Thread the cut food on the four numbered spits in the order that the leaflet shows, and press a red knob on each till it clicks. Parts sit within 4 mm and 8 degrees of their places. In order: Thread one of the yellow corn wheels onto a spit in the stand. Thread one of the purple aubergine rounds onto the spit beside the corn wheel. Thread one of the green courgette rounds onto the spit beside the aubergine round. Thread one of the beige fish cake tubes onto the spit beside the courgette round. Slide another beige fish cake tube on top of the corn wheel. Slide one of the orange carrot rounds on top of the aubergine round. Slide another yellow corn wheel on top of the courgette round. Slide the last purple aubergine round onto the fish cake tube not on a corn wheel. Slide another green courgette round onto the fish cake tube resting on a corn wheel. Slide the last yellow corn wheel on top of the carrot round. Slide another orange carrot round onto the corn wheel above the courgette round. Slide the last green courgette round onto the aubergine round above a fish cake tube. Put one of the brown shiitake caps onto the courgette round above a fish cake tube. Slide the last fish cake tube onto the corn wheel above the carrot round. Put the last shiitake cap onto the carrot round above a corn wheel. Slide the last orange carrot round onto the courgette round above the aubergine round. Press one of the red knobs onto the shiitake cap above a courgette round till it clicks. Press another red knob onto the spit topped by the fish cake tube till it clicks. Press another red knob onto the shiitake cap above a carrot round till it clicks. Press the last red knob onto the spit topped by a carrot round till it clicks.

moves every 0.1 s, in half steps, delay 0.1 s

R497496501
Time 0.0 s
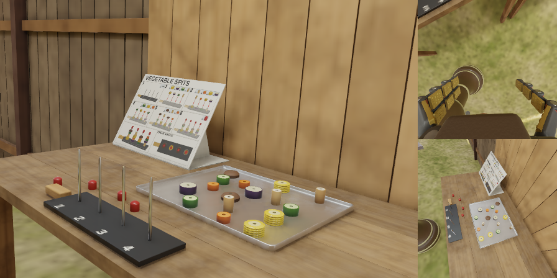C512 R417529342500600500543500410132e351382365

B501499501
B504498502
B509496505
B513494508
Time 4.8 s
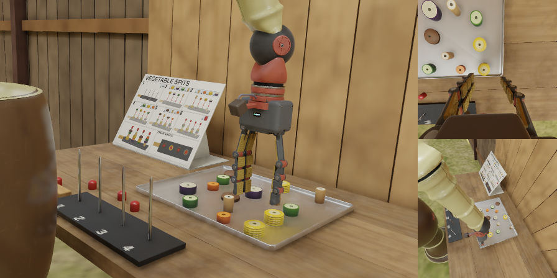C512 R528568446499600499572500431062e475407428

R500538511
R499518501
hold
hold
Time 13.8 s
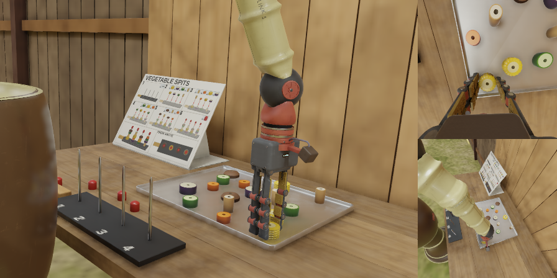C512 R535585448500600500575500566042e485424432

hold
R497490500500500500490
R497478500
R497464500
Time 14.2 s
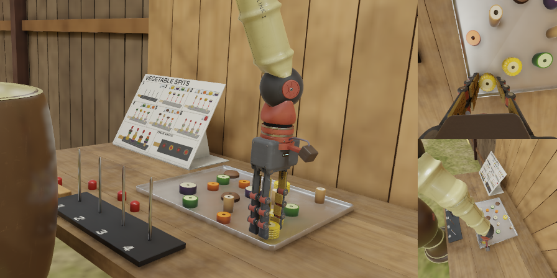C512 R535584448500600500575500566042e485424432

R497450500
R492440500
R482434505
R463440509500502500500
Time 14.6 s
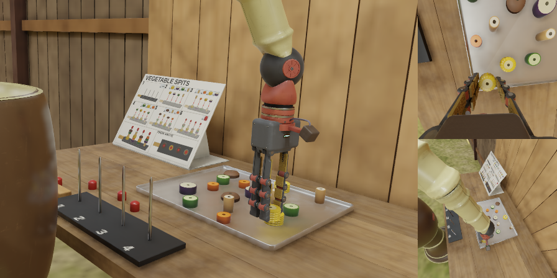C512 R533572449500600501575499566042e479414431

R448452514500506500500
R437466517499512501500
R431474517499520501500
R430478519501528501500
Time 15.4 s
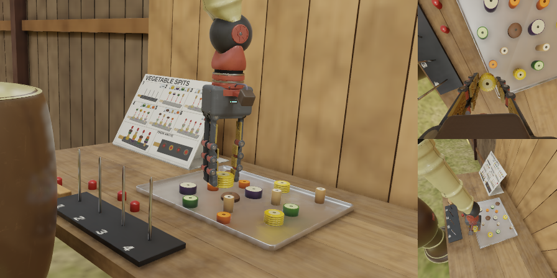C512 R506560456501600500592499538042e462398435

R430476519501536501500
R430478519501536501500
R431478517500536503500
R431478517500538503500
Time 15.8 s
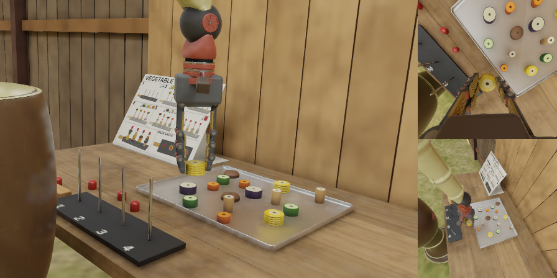C512 R492556460501600500599499512042e453392437

R431476517501538501500
R431476517500538500500
R431476517500538500500
R431478517501538501500
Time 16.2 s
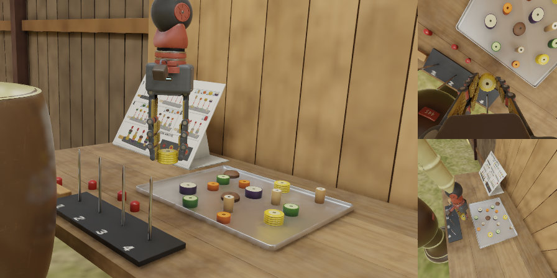C512 R479552463501600500599499487042e445388438

R431480517501538501500
R431482517500536503500
R431484517500534503500
R431486517501534501500
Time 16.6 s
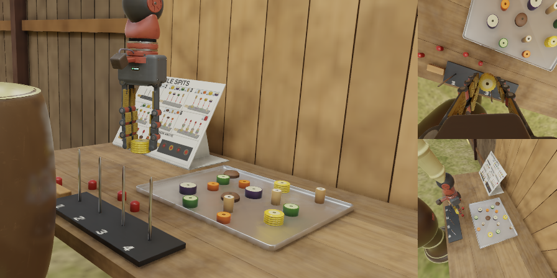C512 R464549467501600500592499461042e435383439

R428490517501534501500
R428492517501532501500
R431494517501528501500
R431496517500524503500e471496519
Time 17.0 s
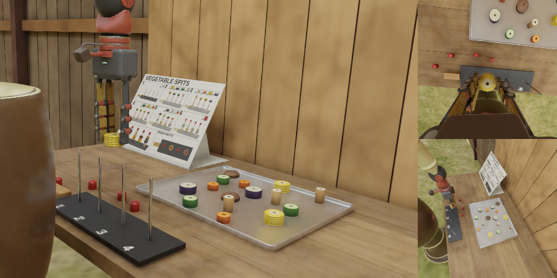C512 R447547472502600500578499438042e423380441

R433496519500518503500e471498519
R437498517503510503500e472498518
R445498511503504503500
R456498508
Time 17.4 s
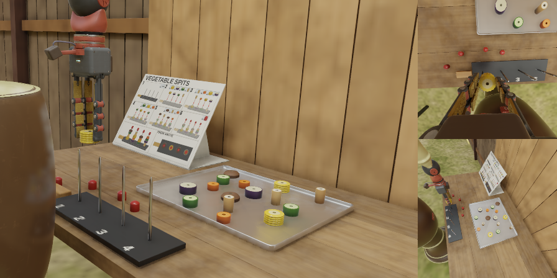C512 R435547475501600500572499431042e418380443

R469498506
R482498502
hold
hold
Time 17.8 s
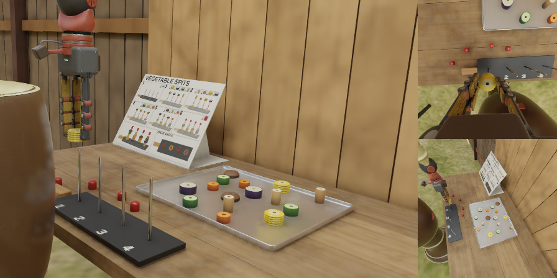C512 R429547477500600500572500431042e415379445

hold
hold
hold
R501498496
hold
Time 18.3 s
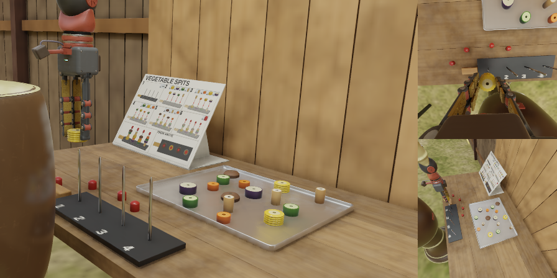C512 R429547477500600500572500431042e415379445

hold
hold
R503508494
R506520494
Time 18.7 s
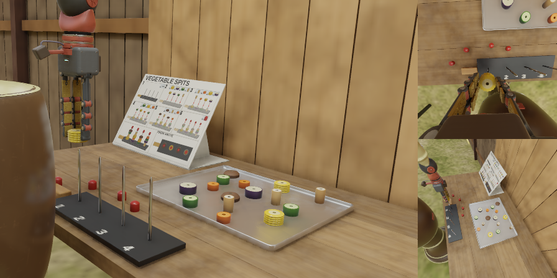C512 R429548476500600500572500431042e415380445

R506526494
R503526497
R500532497
R498542496
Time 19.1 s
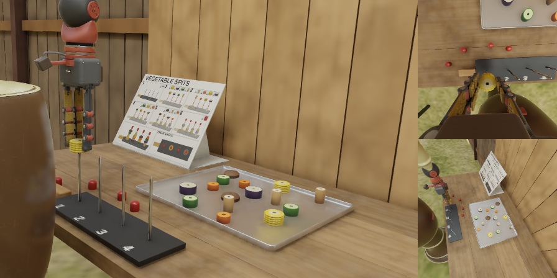C512 R430554476500600500572500431042e418383449

R500552497
R500560497
R500562497
R498562496
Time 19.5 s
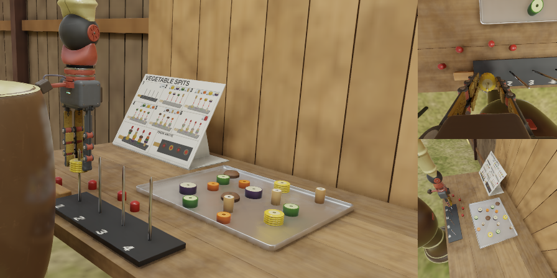C512 R430566476500600500572500431042e422392459

R498560496
R500558497
R500546497
R500532497
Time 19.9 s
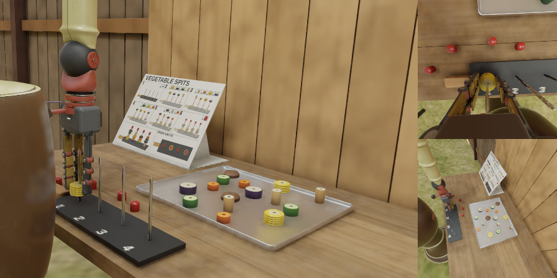C512 R430580476500600500572500431042e426405468

R500514497
R500502497
hold
hold
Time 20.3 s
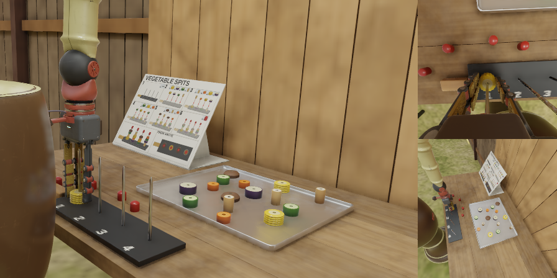C512 R430583476500600500572500431042e428409470

R500498497500500500518
hold
hold
hold
hold
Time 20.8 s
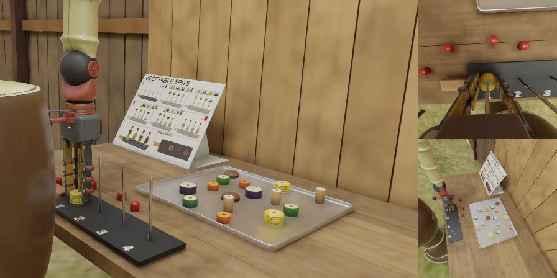C512 R430583476500600500572500431042e428410471

hold
hold
hold
R500492497
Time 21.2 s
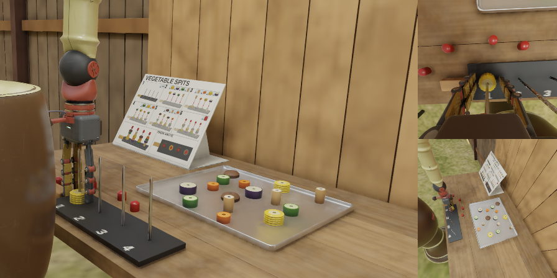C512 R430583476500600500572500431060e428410471

R500474497e490482479
R500452497
R500426497
R500406497
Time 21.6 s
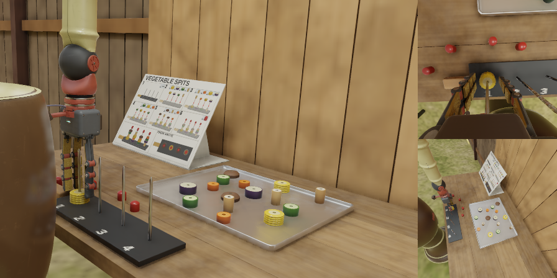C512 R430578476500600500572500431060e426405466

R500394500
R504392501
R516396507
R533412515
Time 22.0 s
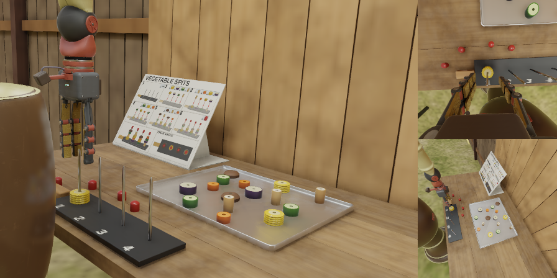C512 R430554476501600501572500431060e417383446

R560452530
R586494543
R597522549
R594532546
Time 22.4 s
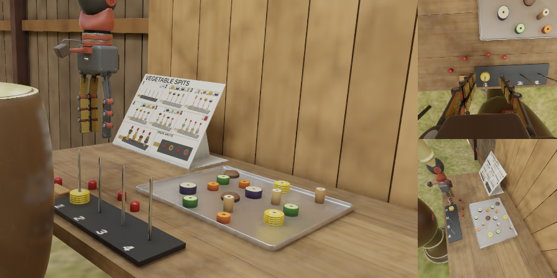C512 R441546482500600501572501431060e420382445

R590536542
R587538539
R589540540
R589540543
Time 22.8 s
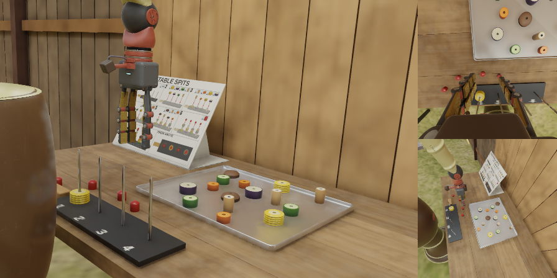C512 R463556493499600500572500431060e437394457

R590540545
R589542543
R582546539
R570548531
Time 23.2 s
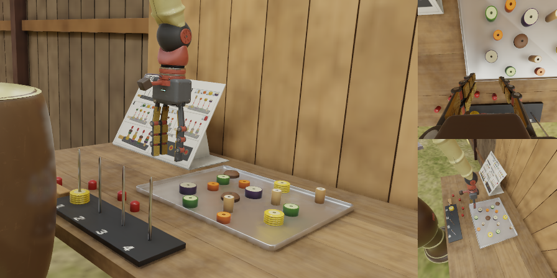C512 R482565503499600500572500431060e449407464

R543546519
R519538507
R503520500
R500504497
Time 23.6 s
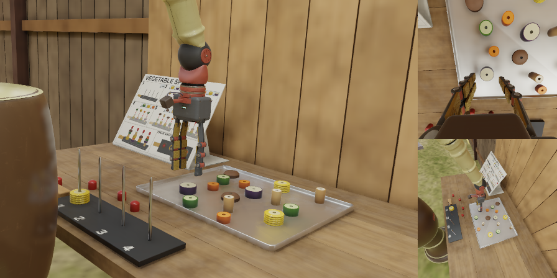C512 R490575507500600500572500431060e454415467

hold
hold
R501510501
R503524506500498500500
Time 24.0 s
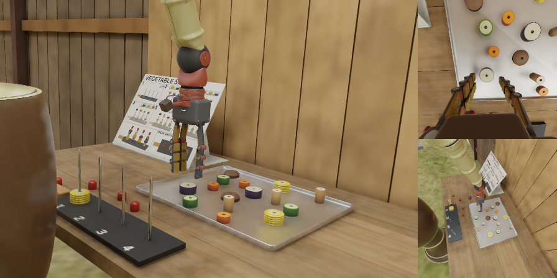C512 R490575507500600500572500431060e454415467

R502536504
R501536501500500500500
R498532496
R498522496
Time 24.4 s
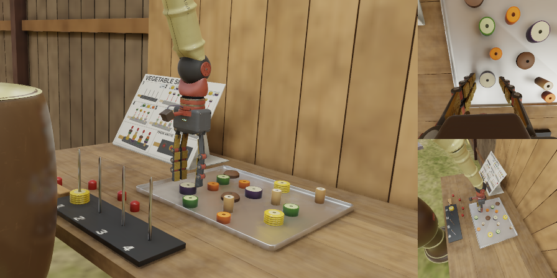C512 R490582508500600499573500431060e456421470

R498512496
hold
hold
hold
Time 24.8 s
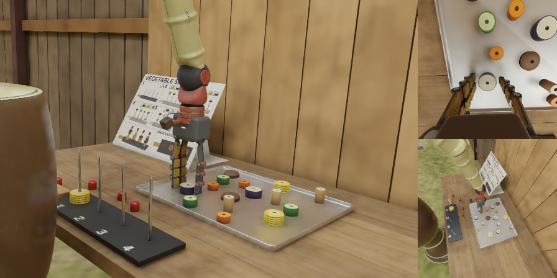C512 R490586508500600500573500431060e457424471

R500496497500500500477
hold
hold
hold
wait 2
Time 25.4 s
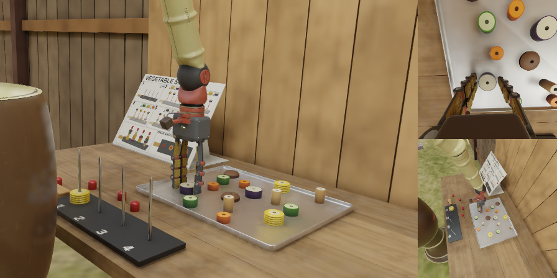C512 R490586508500600500573500431046e457424471

hold
hold
R500486497
R500468497500500500490
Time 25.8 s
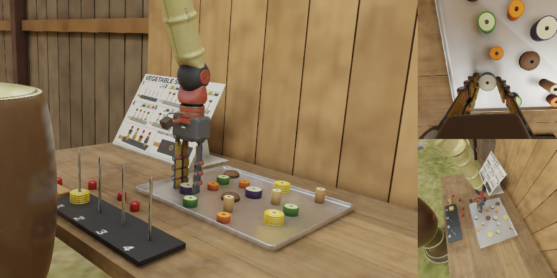C512 R490585508500600500573500431043e457423471

R498442496
R493420490
R480412475
R459422456
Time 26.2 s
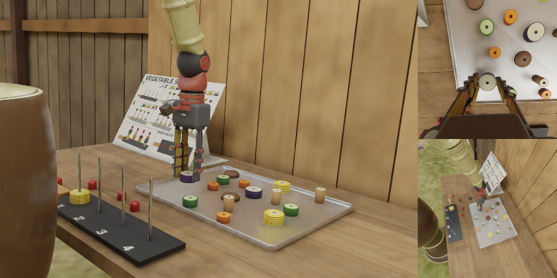C512 R490575507501600500573500431043e454415468

R445438439
R438448432
R436452431
R435454432
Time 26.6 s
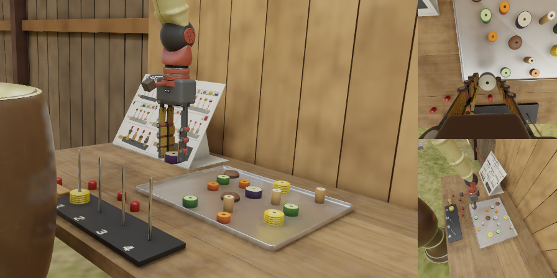C512 R479561496501600500573500431043e445400458

R435454432
R435454429
R433458428
R432464427
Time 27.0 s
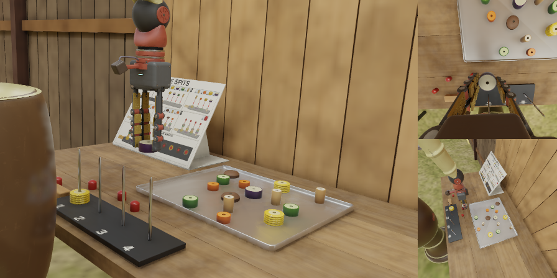C512 R464551480501600500573500431043e432386444

R433474428
R435482429
R443490440
R459494456
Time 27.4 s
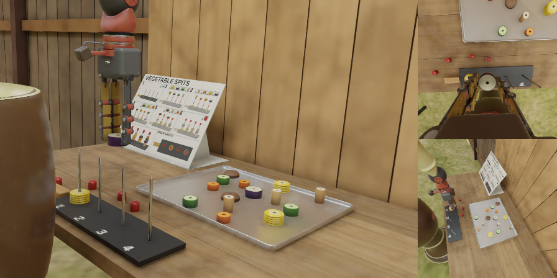C512 R451546467501600500573500431043e425381436

R477498472
hold
R498498496
hold
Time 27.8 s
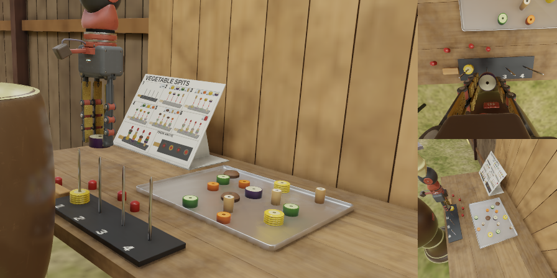C512 R445546461500600500573500431043e422379433

hold
R498510496
R500526497
R500532497
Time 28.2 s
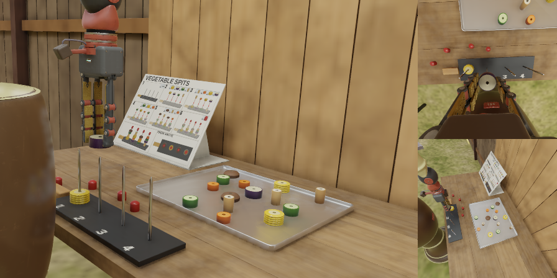C512 R445548461500600499573500431043e424381436

R500530497
R500530497
R498538496
R498550496
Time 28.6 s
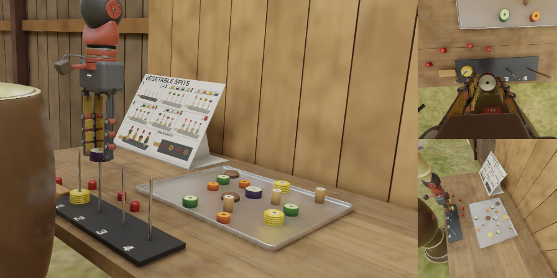C512 R445554461500600499573500431043e427385440

R500560497
R500564497
R500566497
R500564497
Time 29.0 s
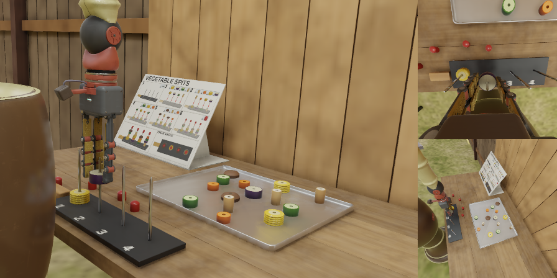C512 R445569461500600499573500431043e437398450

R500560497
R500548497
R500534497
R500516497501500499500
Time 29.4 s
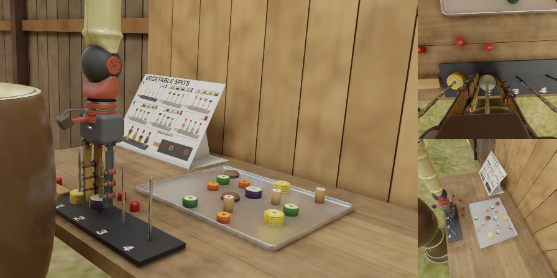C512 R445582461500600500573500431043e441409455

hold
hold
hold
R500498500500500500514
